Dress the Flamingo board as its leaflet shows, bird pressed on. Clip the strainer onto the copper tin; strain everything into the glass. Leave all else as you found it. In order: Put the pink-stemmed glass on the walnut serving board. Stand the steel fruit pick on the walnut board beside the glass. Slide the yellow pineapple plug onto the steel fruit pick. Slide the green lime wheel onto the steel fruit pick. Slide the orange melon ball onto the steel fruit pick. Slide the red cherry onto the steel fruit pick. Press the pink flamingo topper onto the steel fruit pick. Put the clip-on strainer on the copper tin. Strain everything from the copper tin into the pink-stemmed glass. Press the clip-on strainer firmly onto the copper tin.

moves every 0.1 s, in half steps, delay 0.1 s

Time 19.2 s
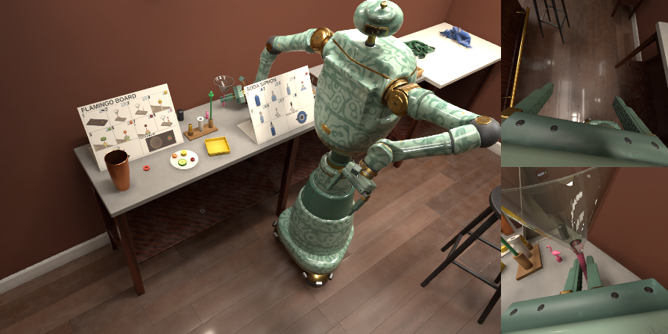C544 R478806701405527483483500598010e546721701 L591742465450583476457500590110e685668476

hold
hold
hold
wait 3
R502488501
R504476501
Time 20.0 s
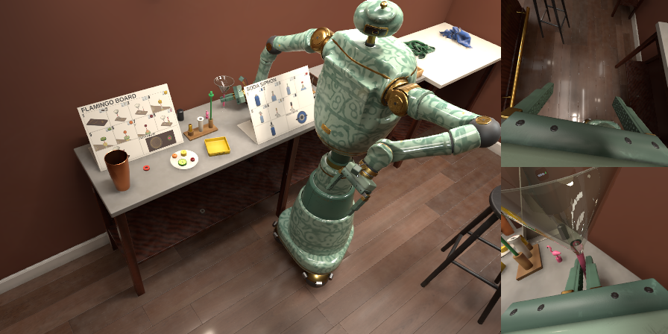C544 R478806701405527483483500598007e546721701 L591742465450583476457500590110e685668476

R514456509500498500500
R532444518500496500500
R560452533500490500500
R587470548499486502500
R598484556499484502500
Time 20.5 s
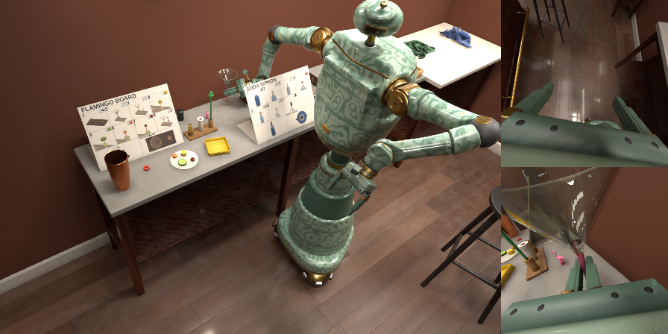C544 R484796705406528481480500598007e548710709 L591742465450583476457500590110e685668476

R602488558500484500500
R600490557500486500500e518508509
R604488559500486500500e519518507
R601490555500484500500
R601490555500484500500
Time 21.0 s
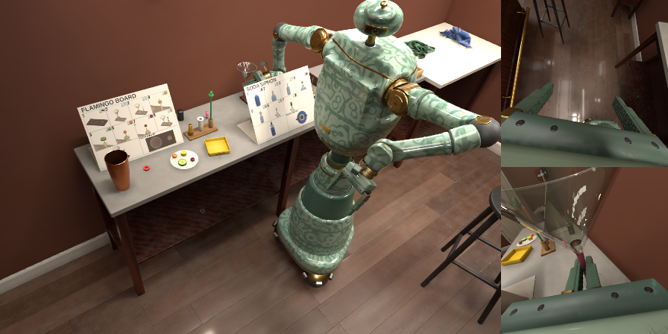C544 R510793719409527469467500595007e554710713 L591742465450583476457500590110e685668476

R589492548498486499500
R576492542500490500500
R553494529500494500500
R530496516500496500500
R514498508
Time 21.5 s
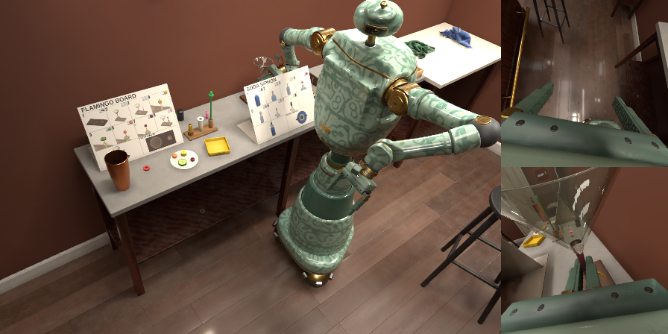C544 R531791731413528459457500590007e563716715 L591742465450583476457500590110e685668476

R507498505
hold
R500500500499500502500
hold
hold
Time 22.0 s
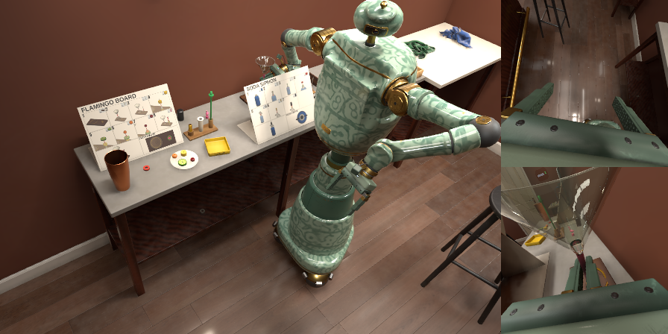C544 R533791732413528458456500590007e564718716 L591742465450583476457500590110e685668476

hold
R493504495501500496500
R483510489504500495500
R465518480506500489500
R454526474508500486500
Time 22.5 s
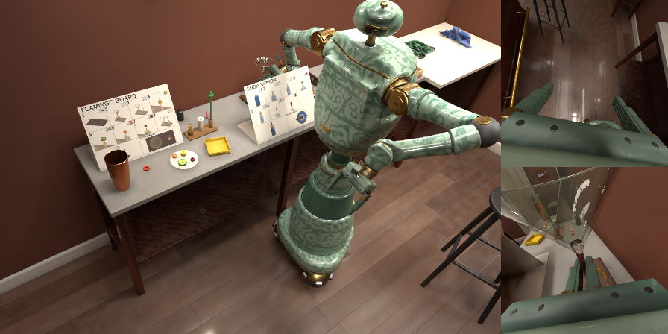C544 R531792731414529458456500590007e563717715 L591742465450583476457500590110e685668476

R458530476507500488500
R472530483505498491500
R486526492502498494500e501508496
R497520497e509512499
R501510498
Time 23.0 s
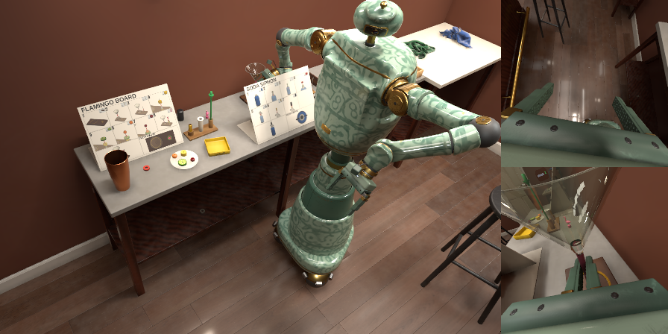C544 R522800726417539459456500590007e558716713 L591742465450583476457500590110e685668476

R498502499
R494500498499502504500
R494502498496500509500
R500504500493500512500
R506504502492500514500
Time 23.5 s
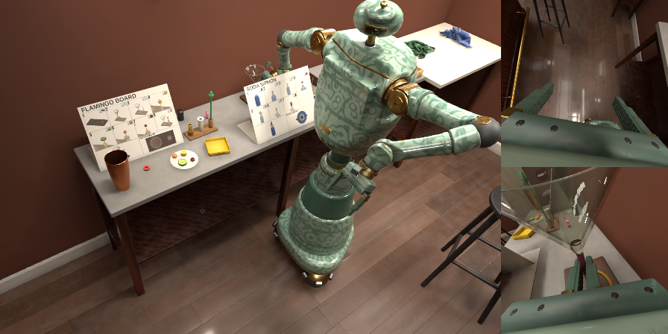C544 R521802726416536459456500590007e560719713 L591742465450583476457500590110e685668476

R508502501495500513500
R506500500497500507500
hold
R500500500
hold
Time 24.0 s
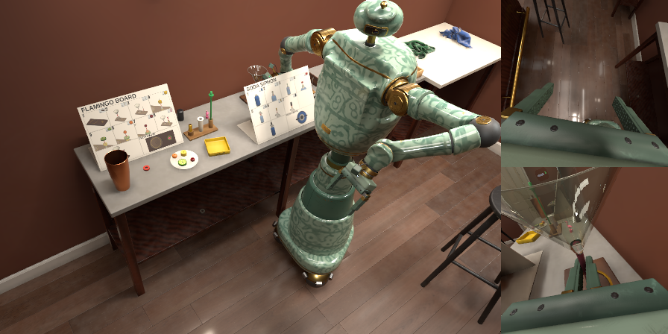C544 R523802726414528458456500590007e565726712 L591742465450583476457500590110e685668476

hold
R500500500500500500533
hold
hold
hold
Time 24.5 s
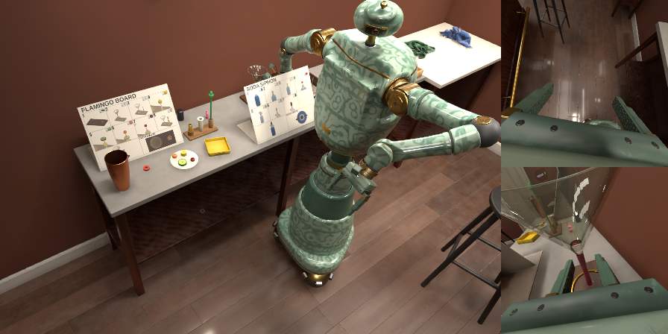C544 R523802726414528458456500590040e565726711 L591742465450583476457500590110e685668476

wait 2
R511496506
R524490511
R545484521
R564476528
R579460528498500499500
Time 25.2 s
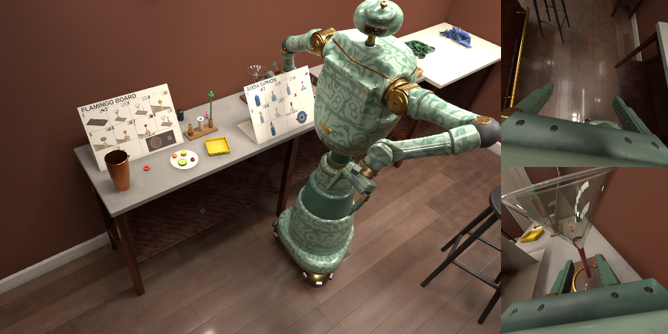C544 R529800729414528458456500590040e567725713 L591742465450583476457500590110e685668476

R582442520499500497500
R576426503497498497500
R564416484496496494500
R545408470497498492500
R526404461498498493500
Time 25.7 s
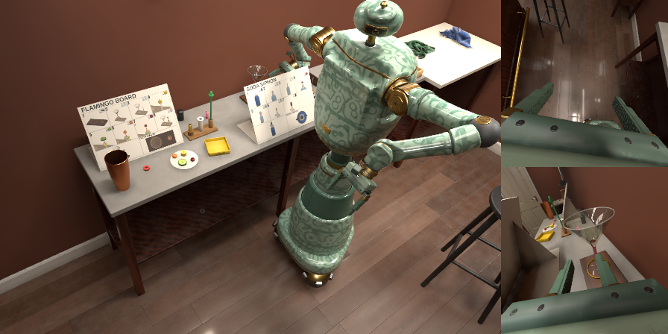C544 R548783730415531457455503589040e567712719 L591742465450583476457500590110e685668476

R494410453498500493500
R467416447498502493500
R447426442501506492500
R440434439503506493500
R439438434505508491500
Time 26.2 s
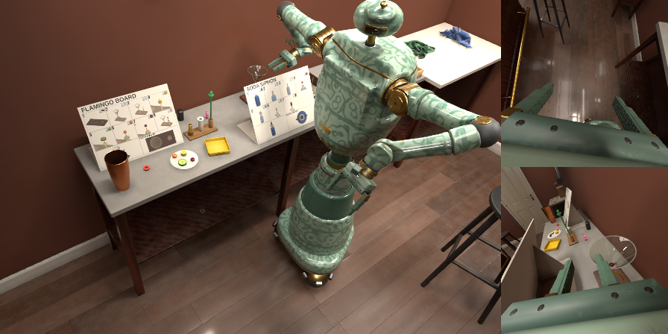C544 R542762717416538460459506591040e556685718 L591742465450583476457500590110e685668476

R445440430505508491500
R454444429505508491500
R464450437504508491500
R477464453502506494500
R485478471501504496500
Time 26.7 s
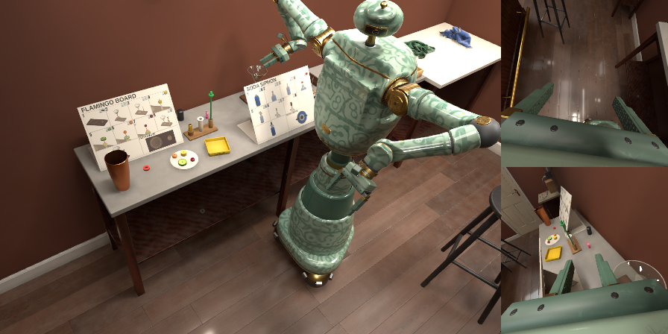C544 R530748701417546469467504594040e547660706 L591742465450583476457500590110e685668476

R494490487
R498496495500500500500
hold
R500500500
hold
B498500492
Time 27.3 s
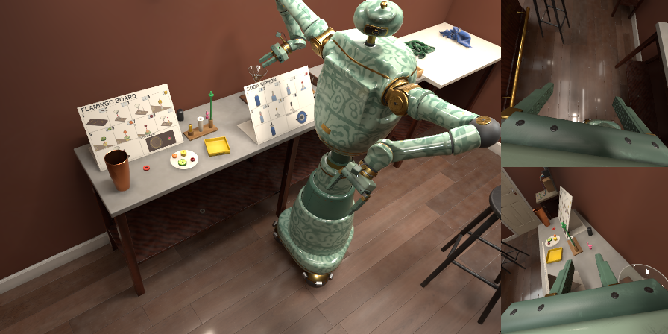C544 R529746698417547470468504595040e546656702 L591742465450583476457500590110e685668476

B496499477
B492498461
B490498447
B487498436
B486498429
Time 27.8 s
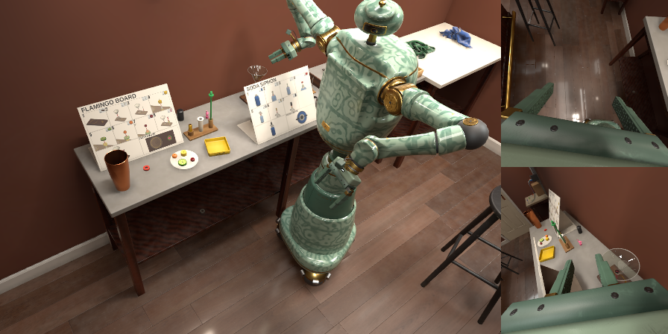C544 R545747712414547480480504598040e558656712 L577742473447583482468500595110e675668473

B486498427
B486498427
B487498435
B489498445
B492498460
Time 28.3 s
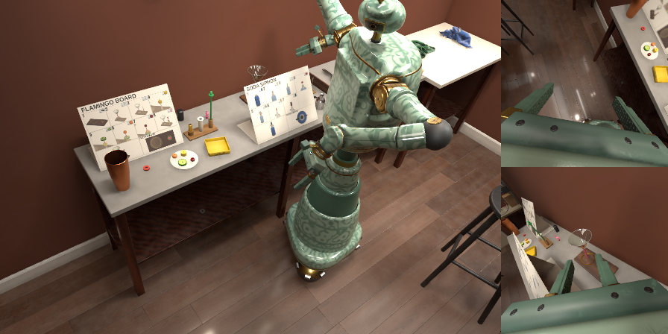C544 R580747734412547502504504600040e594656731 L553742495445583496493500600110e647668470

B495499475
B498499487
B498498487
B497496474
B495493457
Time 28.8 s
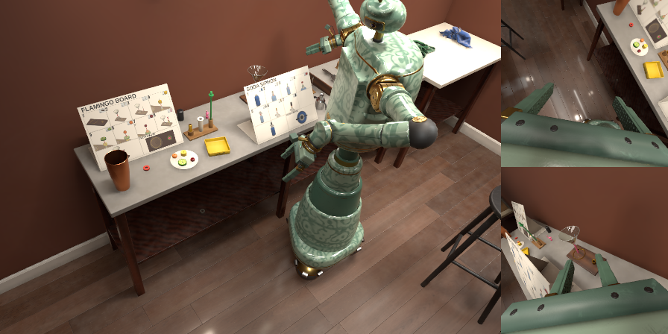C544 R593746740412547510513504599040e608656736 L546742503444583501501500600110e636668471

B493491444
B491490435
B490489428
B490489427
B491490431
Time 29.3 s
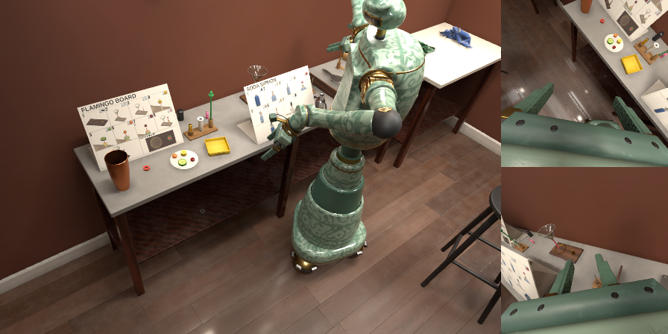C544 R627746753416547529534504594040e639656745 L530742532446583513523500597110e613668480

B492491438
B493492449
B495494463
B498497480
hold
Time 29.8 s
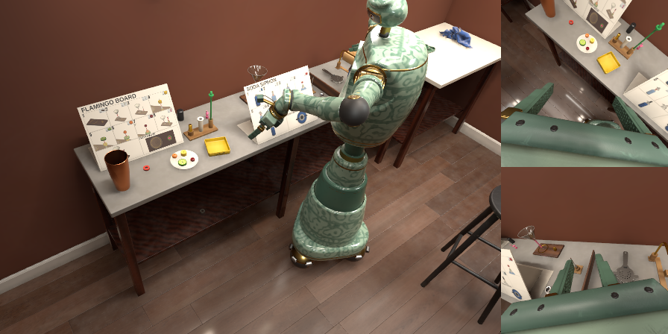C544 R658747757423547543551504586040e670656747 L521742558449583522540500591110e591668493

hold
hold
hold
hold
hold
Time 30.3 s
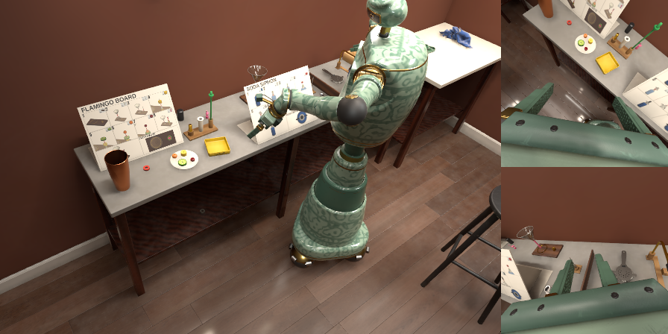C544 R658746757423547544551504586040e672656747 L521742559449583523541500591110e590668494

hold
R490504503500502500494
R478512509498506499500
R457522518498510499500
R436532527496514499500
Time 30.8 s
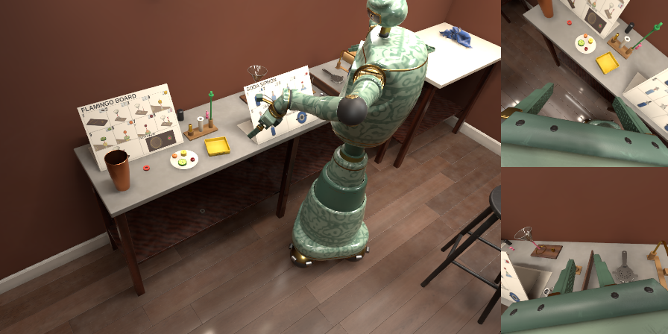C544 R655748758425547545554504584034e671656747 L521742559449583522541500591110e590668494

R420542532494518498500
R413548531493520495500e484516509
R412554524491520495500e487526512
R415562511488518491500e492538514
R425572489485518488500e502554518
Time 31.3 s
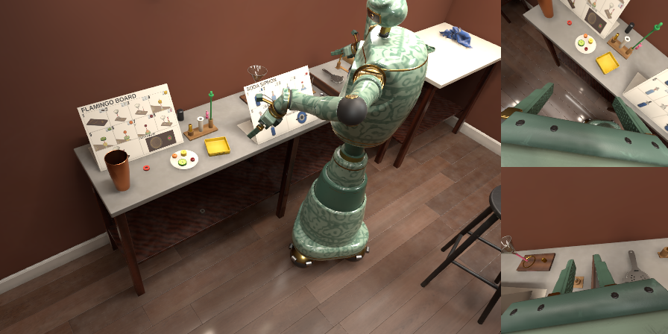C544 R633760765434552554566507574034e669660749 L521742559449583522541500591110e590668494

R435580467484516485500e514572520
R452584446483514483500e530592518
R464586431482510480500
R475582435483508478500
R485572449484508481500e621652462
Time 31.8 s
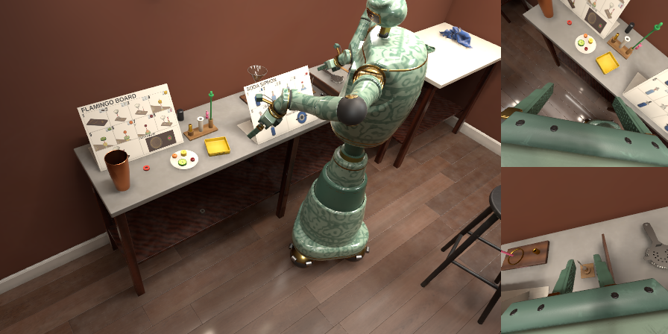C544 R619781754449568553576506564034e675681753 L521742559449583522541500591110e590668494

R488572463484506481500e605654443
R486582475482504480500e550632448
R489580489484502481500
R494556500489502485500
R499530504493502491500
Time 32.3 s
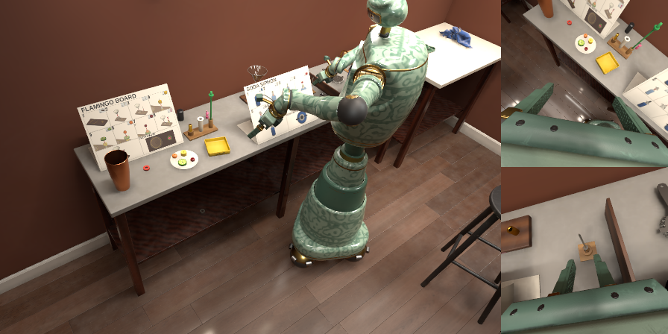C544 R616801749465582546580501559034e694716742 L521742559449583522541500591110e590668494

R503514503
R504506501
R502502501
hold
hold
R500500500
